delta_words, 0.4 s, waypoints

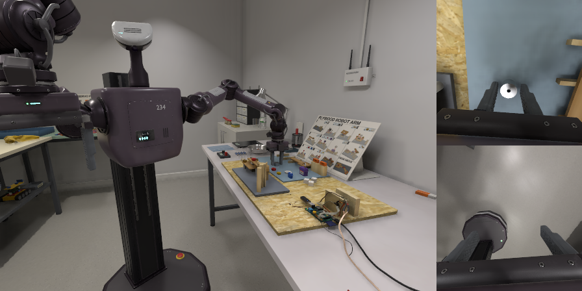R -274 111 321, 0 100 0, -73 0 -68, 110. L 313 374 1124, 0 100 0, 98 0 22, 39. Base. Camera 410, -1 23 97, 100 3 0

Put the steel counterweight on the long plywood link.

R right 0 tipaway 0 L right 0 tipaway 0 close 39 B500500500
